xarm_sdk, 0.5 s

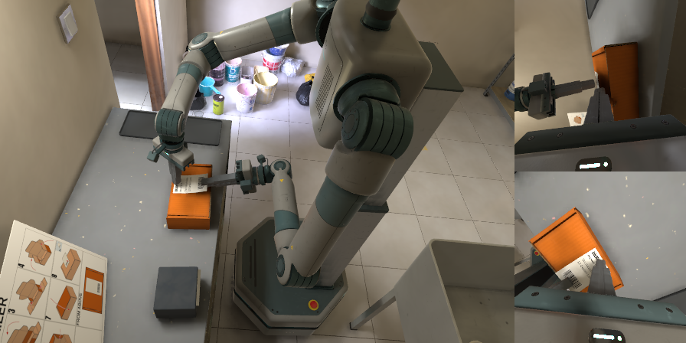R 520 14 93, 0 -1 -100, 79 -62 0, 0. L 423 14 88, 96 3 -27, -27 -1 -96, 0. Base. Camera 363 722 1012, -10 -64 -76, -99 1 12
right.set_servo_cartesian([519.7, 13.5, 92.9, 179.8, 0.4, 52.0])
right.set_gripper_position(0)
left.set_servo_cartesian([423.5, 13.9, 87.9, -105.7, 0.0, -88.1])
left.set_gripper_position(1)
base.move(0.0, 0.0, 0.0)

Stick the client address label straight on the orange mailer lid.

right.set_servo_cartesian([519.5, 13.2, 80.6, 179.8, 0.1, 51.9])
right.set_gripper_position(1)
left.set_servo_cartesian([423.4, 14.1, 91.1, -105.9, 0.0, -87.6])
left.set_gripper_position(94)
base.move(0.0, -0.1, 0.0)
